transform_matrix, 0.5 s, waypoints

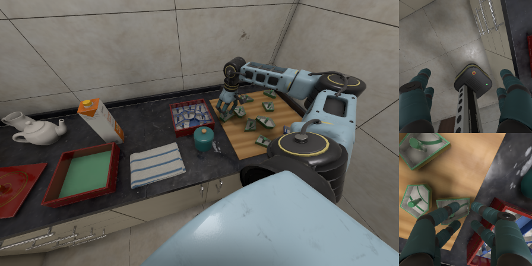R 415 -482 831, 1 0 -100, 4 100 0, 18, tips 18 -17 131, 19 17 131, -19 17 131, -19 -17 131. L 288 406 940, 0 0 -100, 67 -74 0, 112, tips 19 66 131, 19 -66 131, -19 -66 131, -19 66 131. Base. Head -40 52. Camera 109 -49 1298, 47 -40 -78, -64 -77 0
right matrix: -0.999 0.038 0.006 0.415 0.038 0.999 0.000 -0.482 -0.006 0.000 -1.000 0.831; gripper: 0.018; thumb: 0.018 -0.017 0.131; index: 0.019 0.017 0.131; middle: -0.019 0.017 0.131; ring: -0.019 -0.017 0.131
left matrix: 0.742 0.670 0.002 0.288 0.670 -0.742 0.000 0.406 0.001 0.002 -1.000 0.940; gripper: 0.112; thumb: 0.019 0.066 0.131; index: 0.019 -0.066 0.131; middle: -0.019 -0.066 0.131; ring: -0.019 0.066 0.131
base: 0.000 0.000 0.000
head: -0.699 0.900

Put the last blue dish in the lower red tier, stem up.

right matrix: -0.504 0.864 -0.003 0.273 0.864 0.504 0.002 -0.597 0.003 -0.002 -1.000 0.826
left matrix: 0.742 0.670 0.002 0.288 0.670 -0.742 -0.001 0.406 0.001 0.002 -1.000 0.940
